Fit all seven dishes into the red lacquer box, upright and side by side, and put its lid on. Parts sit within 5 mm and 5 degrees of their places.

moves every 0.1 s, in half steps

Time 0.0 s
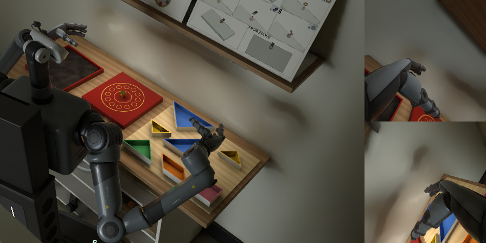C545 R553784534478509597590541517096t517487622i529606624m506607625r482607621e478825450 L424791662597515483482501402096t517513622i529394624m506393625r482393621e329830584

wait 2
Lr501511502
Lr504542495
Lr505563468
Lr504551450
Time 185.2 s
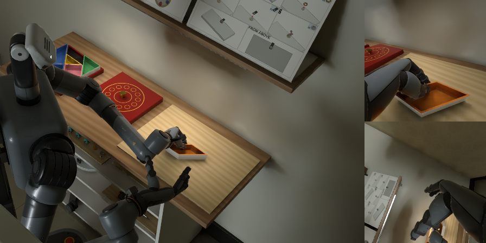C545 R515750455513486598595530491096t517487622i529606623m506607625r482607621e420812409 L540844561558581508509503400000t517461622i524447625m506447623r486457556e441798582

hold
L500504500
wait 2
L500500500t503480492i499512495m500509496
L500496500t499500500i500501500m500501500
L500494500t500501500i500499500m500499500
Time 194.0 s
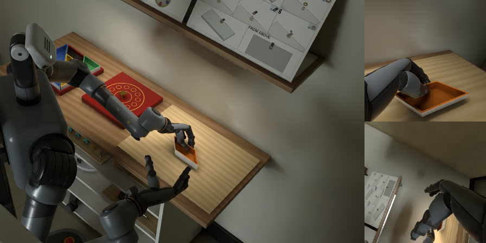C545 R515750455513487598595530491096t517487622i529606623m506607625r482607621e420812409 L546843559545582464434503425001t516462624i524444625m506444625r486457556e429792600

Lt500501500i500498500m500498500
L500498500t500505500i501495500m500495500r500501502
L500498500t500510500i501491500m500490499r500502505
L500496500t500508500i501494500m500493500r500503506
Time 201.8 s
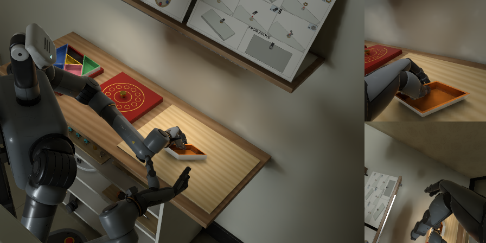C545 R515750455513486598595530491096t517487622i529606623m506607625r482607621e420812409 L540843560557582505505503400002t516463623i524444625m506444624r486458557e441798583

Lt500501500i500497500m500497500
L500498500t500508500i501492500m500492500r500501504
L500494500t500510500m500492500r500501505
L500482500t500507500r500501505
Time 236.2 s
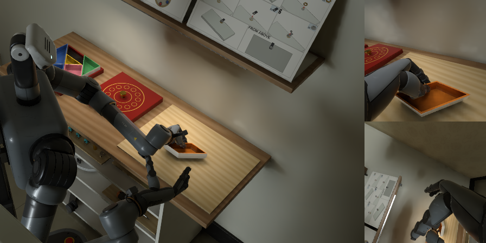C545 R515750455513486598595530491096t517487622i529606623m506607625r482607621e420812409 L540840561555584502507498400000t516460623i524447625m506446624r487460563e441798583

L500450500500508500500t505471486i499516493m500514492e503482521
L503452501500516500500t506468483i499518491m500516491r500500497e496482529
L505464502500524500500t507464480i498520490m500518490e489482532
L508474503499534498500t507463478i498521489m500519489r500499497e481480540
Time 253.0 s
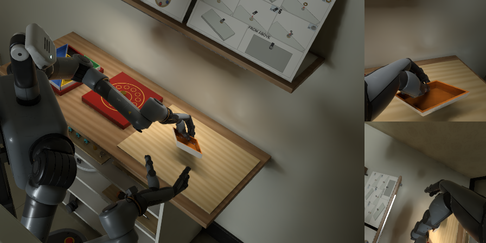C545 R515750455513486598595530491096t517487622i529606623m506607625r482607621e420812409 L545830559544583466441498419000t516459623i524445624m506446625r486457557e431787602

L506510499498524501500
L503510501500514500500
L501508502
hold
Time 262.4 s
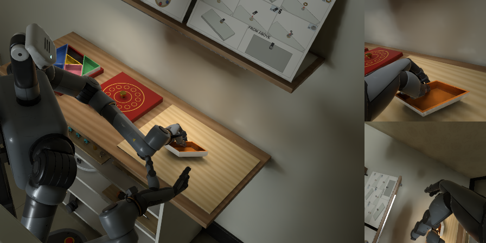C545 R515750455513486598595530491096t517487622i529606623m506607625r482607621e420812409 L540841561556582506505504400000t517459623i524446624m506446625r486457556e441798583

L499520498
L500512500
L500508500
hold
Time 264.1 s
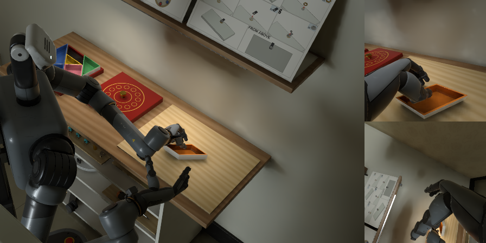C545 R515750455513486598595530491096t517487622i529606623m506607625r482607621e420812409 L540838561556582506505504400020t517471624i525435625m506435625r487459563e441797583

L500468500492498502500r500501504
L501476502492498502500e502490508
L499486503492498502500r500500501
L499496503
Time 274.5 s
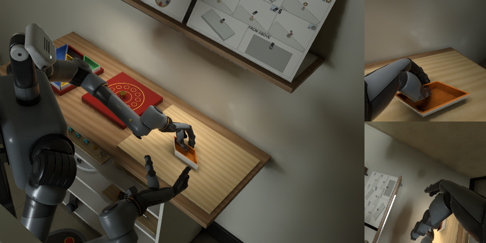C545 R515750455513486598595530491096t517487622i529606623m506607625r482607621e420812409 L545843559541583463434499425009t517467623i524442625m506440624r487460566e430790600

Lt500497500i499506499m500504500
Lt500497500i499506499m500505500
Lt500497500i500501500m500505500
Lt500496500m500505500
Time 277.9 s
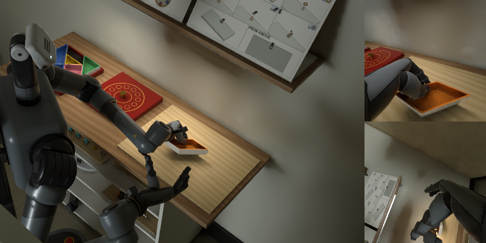C545 R515750455513486598595530491096t517487622i529606623m506607625r482607621e420812409 L540836561556582505508501400000t516461623i524448625m506447624r486458556e441797584

L500534500505498496500
L500530500
L500522500502500499500
L498514501502500499500
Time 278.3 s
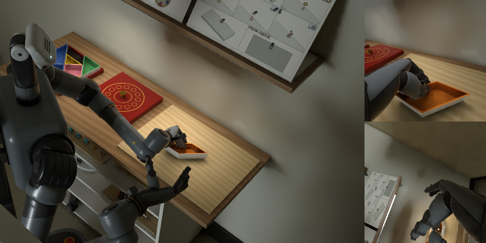C545 R515750455513487598595530491096t517487622i529606623m506607625r482607621e420812409 L540843561558581508509503400000t517461623i524447625m506448624r486458556e441799582

L498508501
hold
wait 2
L499498498t503480492i499512495m500510495
L499494498t500501500i500501500m500501500e504494505
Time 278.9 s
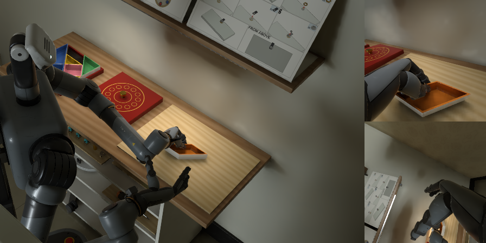C545 R515750455513486598595530491096t517487622i529606623m506607625r482607621e420812409 L540844561558581508509503400000t517461623i524447625m506448624r486458556e440799581

L500494500i500499500m500499500
Lt500501500i500498500m500498500
Lt500500499i500498499m500498499
Lt500501500i500497500m500497500
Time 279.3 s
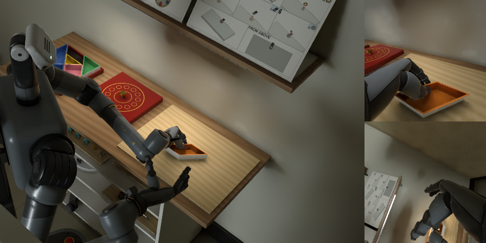C545 R515750455513486598595530491096t517487622i529606623m506607625r482607621e420812409 L540843561558581508509503400002t517464623i524445625m506445624r486458556e441799582

L500498500t500508500i501490500m500491500r500501504
L500494500t500509500i501490500m500491500r500502506
L500482500t500506500i501493500m500493500r500502507
L500472500498500501500r500501505
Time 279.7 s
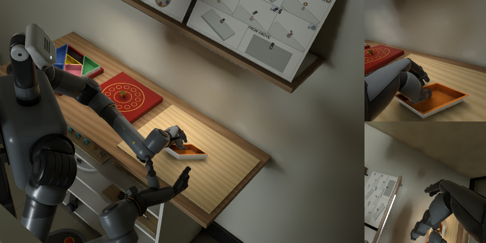C545 R515750455513486598595530491096t517487622i529606623m506607625r482607621e420812409 L540841561558581508509503400019t517472623i525435625m506436624r487460562e441798582

L500466500496502502500r500500504
L498468501495502503500
L500476500494502505500
L500486500494502505500r500500501
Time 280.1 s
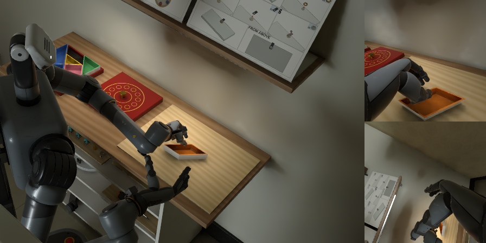C545 R515750455513486598595530491096t517487622i529606623m506607625r482607621e420812409 L540835561556582504508500400021t517472623i525435625m506435624r487460566e441797584

L500494500
L500502500496500502500
hold
L500502500
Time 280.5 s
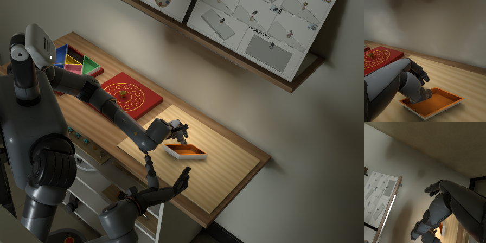C545 R515750455513486598595530491096t517487622i529606623m506607625r482607621e420812409 L540834561555583502507497400021t517472623i525435625m506435624r487460567e441797584

hold
hold
L500504500
L500510500
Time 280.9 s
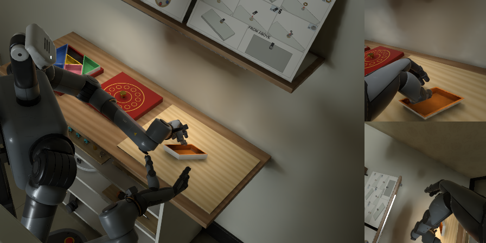C545 R515750455513486598595530491096t517487622i529606623m506607625r482607621e420812409 L540835561555583502507497400021t517472623i525435625m506435624r487460567e441797584

L500520500e501500497
L500528500502498499500e502500495
L500532500
L500530500500498500500
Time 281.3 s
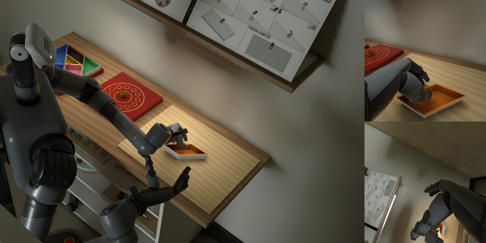C545 R515750455513487598595530491096t517487622i529606623m506607625r482607621e420812409 L540840561555583503508498400021t517472623i525435625m506435624r487460567e441798583

L499522498
L499514498501498502500
L500508500
hold
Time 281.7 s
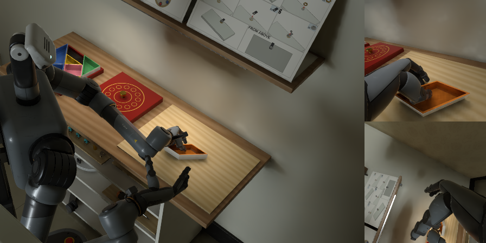C545 R514750455513486598595530491096t517487622i529606623m506607625r482607621e420812409 L540843561555584504509498400021t517472623i525435625m506435624r487460566e441798582

hold
Lt500499501i500503500m500502501
Lt500496501i499506500m500504501
Lt500496500m500505500
Lt500494500i499506500m500506500
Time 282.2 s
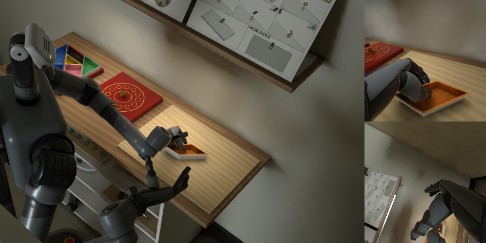C545 R515750455513486598595530491096t517487622i529606623m506607625r482607621e419812409 L540843561554584504509498400014t517469624i525440625m506439625r487460566e441798582

Lt500494500i499506500m500506500
Li499506500m500506500
Lt500495499i499506499m500506499
Lt500494499i500502499m500505499
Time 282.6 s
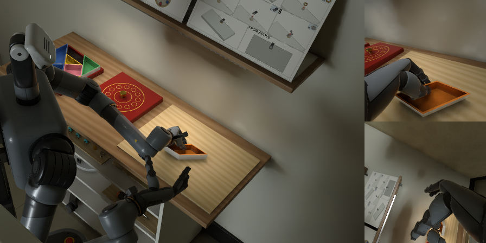C545 R515750455513486598595530491096t517487622i529606623m506607625r482607621e420812409 L540843561554584504509498400002t517464624i524446625m506445625r487460566e441798582

Lt500498500i500502499m500502499
L499498498t502485495i499509497m500508496r500500499
L499490498t504471486i499517493m500515491r500500497
L500476500t505466482i498520491m500517490
L501462502t504472487i499516493m500514492r500500497
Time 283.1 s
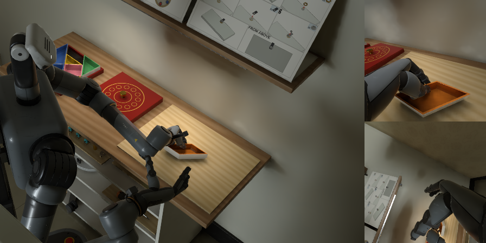C545 R515750455513487598595530491096t517487622i529606623m506607625r482607621e420812409 L540841561554584504509498400000t516461623i524447625m506447624r487460563e441798582

L501452502499506498500r500500497
L501450502499512498500t505469484i499518492m500515491e500482527
L503458501500520500500t506466481i498520490m500517489r500500497
L507468501500530500500t507462478i498521489m500519488
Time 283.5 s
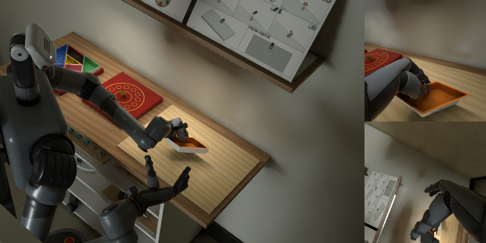C545 R515750455513486598595530491096t517487622i529606623m506607625r482607621e420812409 L540832561555583499500498400000t516461623i524447625m506447624r487460560e441795587

L510480502500540500500t507463478r500499497
L510488502499548498500
L512494501499554498500e467474551
L512498501498554501500r500499499e471470547
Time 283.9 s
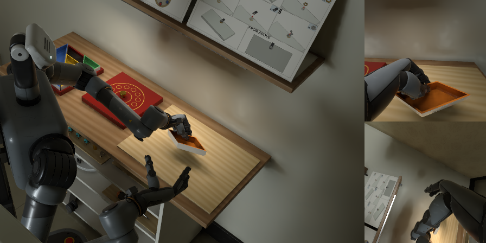C545 R515750455513486598595530491096t517487622i529606623m506607625r482607621e420812409 L543829560552583480467498406000t516461623i524447625m506447624r487459557e435791597

L513504498498548501500e478474537
L511508499498542501500
L508510498499534498500
L504510500499524498500
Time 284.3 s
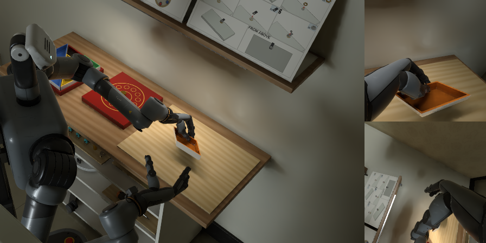C545 R515750455513486598595530491096t517487622i529606623m506607625r482607621e420812409 L545830559543583465439498421000t516461623i524447625m506447624r487458557e431786603

L503510501500514500500
L503508501
L500504500
L499502498498500501500
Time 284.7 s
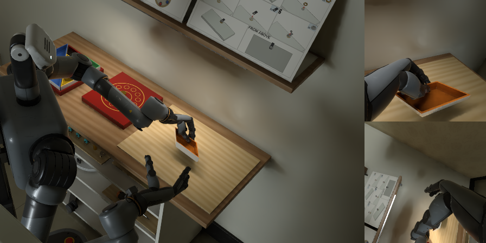C545 R515750455513487598595530491096t517487622i529606623m506607625r482607621e420812409 L545832559541583462434498425000t516461623i524447625m506447624r487458557e430786603

hold
hold
L498504501499500498500
L500510500501500497500
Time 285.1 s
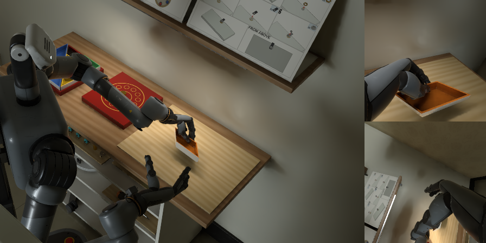C545 R515750455513486598595530491096t517487622i529606623m506607625r482607621e420812409 L545832559541583462434498425000t516461623i524447625m506447624r487458557e430786603

L500522500500498496500
L500530500499498494500
L498534501501498493500
L500534500501498493500e493518490
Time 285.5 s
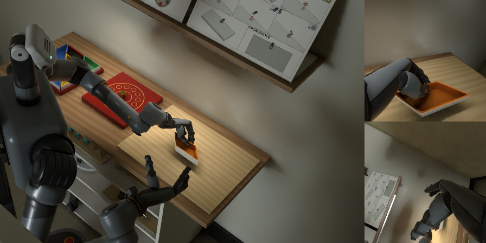C545 R515750455513486598595530491096t517487622i529606623m506607625r482607621e420812409 L545838559545581463435501424000t516461623i524447625m506447624r487458557e428791601

L500530500
L499522498499500498500
L497514499499500498500
L500506500
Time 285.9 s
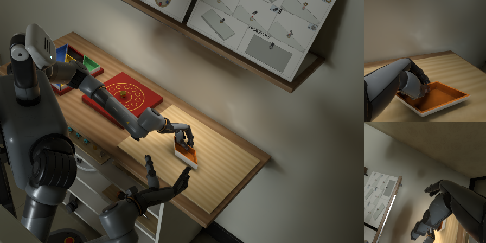C545 R515750455513487598595530491096t517487622i529606623m506607625r482607621e420812409 L545843559547580463436502424000t516461623i524447625m506447624r487458557e428793599

hold
L500502500
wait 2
L500498500t504480492i499512495m500510495
L500496500t500501500i500501500m500501500
L500494500i500499500m500499500
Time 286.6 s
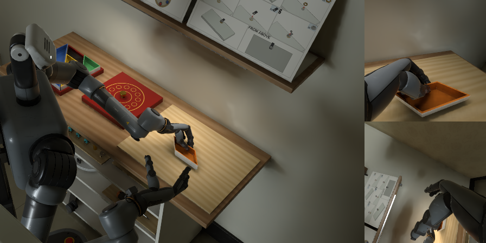C545 R515750455513486598595530491096t517487622i529606623m506607625r482607621e420812409 L546843559547580463436502424000t516462623i524447625m506447625r486458556e428793599

Lt500501500i500498500m500498500
Lt500500499i500498499m500498499
Lt500501500i500497500m500497500
Lt500508500i501490500m500492500r500501504
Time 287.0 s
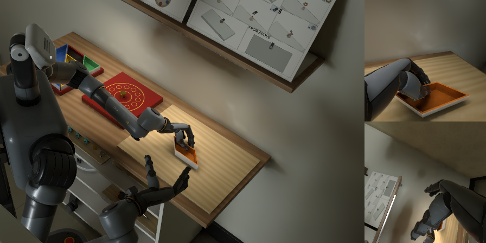C545 R515750455513486598595530491096t517487622i529606623m506607625r482607621e420812409 L546843559547580463436502424003t516464623i524444625m506444624r486458556e428793600

L500496500t500509500i501490500m500491500r500501505
L498484501t501506500i501493500r500500506
L498470501501500502500r500501506
L500464500500502504500r500501505
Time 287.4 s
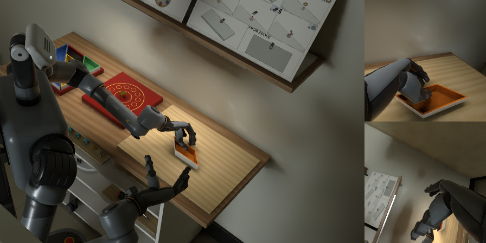C545 R515750455513486598595530491096t517487622i529606623m506607625r482607621e420812409 L545839559547580463436502423020t517472623i525435625m506435624r487459563e427792601

L500466500499502507500e511474513
L500476500499502507500e511476510
L500486500501502506500
L500496500
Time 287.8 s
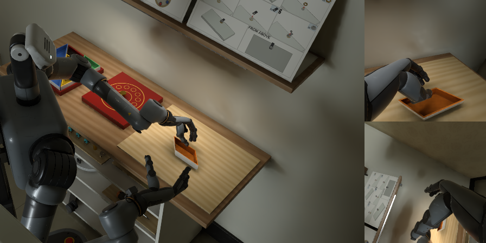C545 R515750455513486598595530491096t517487622i529606623m506607625r482607621e420812409 L545834559542582462434499425020t517472623i525435625m506435624r487460566e429787603

L501500502500500504500
hold
hold
hold
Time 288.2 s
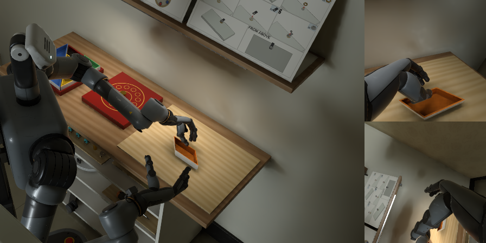C545 R515750455513486598595530491096t517487622i529606623m506607625r482607621e420812409 L545834559540583462434497425020t517472623i525435625m506435624r487460566e430787603

L499506498
L499512498
L500520500502500499500
L500528500
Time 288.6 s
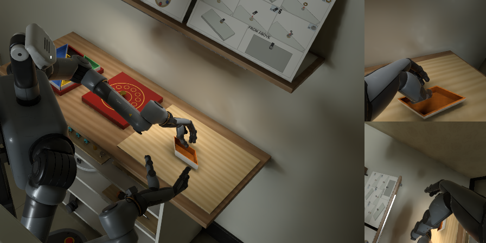C545 R515750455513486598595530491096t517487622i529606623m506607625r482607621e420812409 L545838559541583462434498425020t517472623i525435625m506435624r487460566e430788602

L499532498
L501530497
L501524497
L500514500
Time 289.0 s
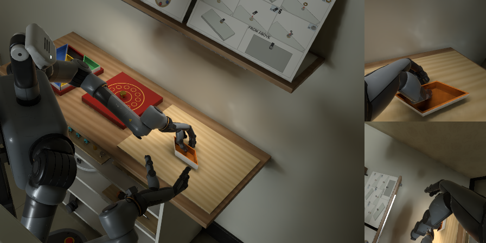C545 R515750455513487598595530491096t517487622i529606623m506607625r482607621e420812409 L545843559541583463434498425020t517472623i525435625m506435624r487460566e430791600

L500506500
Lr500500501
hold
L498504501500498500500
Lr500500502
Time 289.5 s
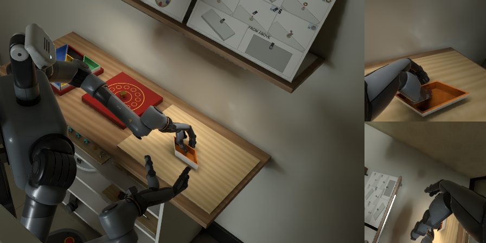C545 R515750455513486598595530491096t517487622i529606623m506607625r482607621e420812409 L545843559541584463435499424020t517472623i525435625m506435624r487460566e430791599

hold
Lt500498501i500503500m500502501
Lt500496501i499506500m500504501r500500501
Lt500495500m500505500
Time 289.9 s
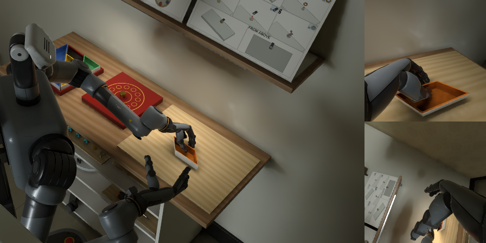C545 R515750455513486598595530491096t517487622i529606623m506607625r482607621e420812409 L545843559541584463435499424015t517469624i525439625m506438625r487460566e430791599

Lt500494500i499506500m500506500
Lt500494500i499506500m500506500
Lt500495500i499506500m500506500
Lt500494499i499506499m500506499
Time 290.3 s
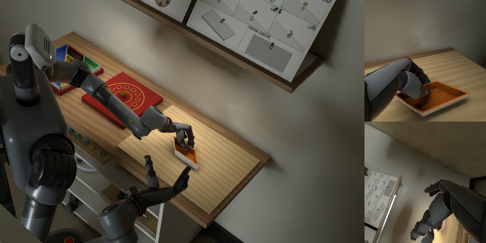C545 R515750455513486598595530491096t517487622i529606623m506607625r482607621e420812409 L545843559541584463435499424002t517463624i524445625m506444625r487460566e430791599

Lt500494499i500501499m500501499
Lt501492497i500506498m500504498r500500499
Lt503477490i499513495m500512494r500500498
Lt505464480i498521490m500519489r500500497
L500504500t506462478i498522489m500519488r500500497
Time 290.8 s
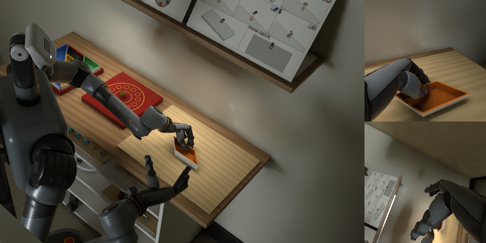C545 R515750455513486598595530491096t517487622i529606623m506607625r482607621e420812409 L545843559541583463435499424000t517460623i524447625m506446624r487460564e430791599

L500502500t506462478r500500497
L498496501r500500497e503492505
L500490500r500500497
L500474500t506465481i498520490m500517490r500500497
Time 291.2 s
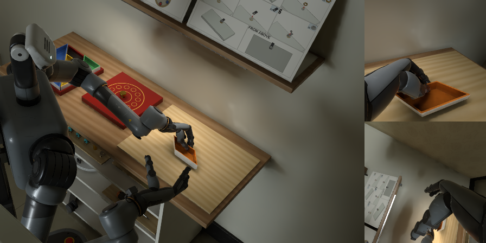C545 R515750455513487598595530491096t517487622i529606623m506607625r482607621e420812409 L545843559541583463435498424000t516460623i524447625m506447624r487460560e430790600

L500462500t505471486i499517492m500514492
L498452501500496500500t505473487i499516493m500513493r500499498
L496450500500490500500t506469484i499518492m500515492r500499498
L494458501500480500500t506465481i498520490m500517490e509492500
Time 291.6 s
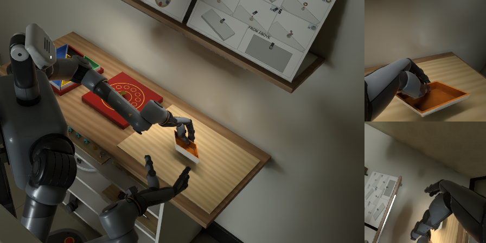C545 R515750455513486598595530491096t517487622i529606623m506607625r482607621e420812409 L545834559542583465438498422000t517460623i524446625m506446624r487459558e430788602

L492468502500470500500t507462478i498522489m500519489r500499499e514500491
L490480498498460501500e518512478
L488490497498454501500r500499499e522520467
L487496500500450500500e528524460
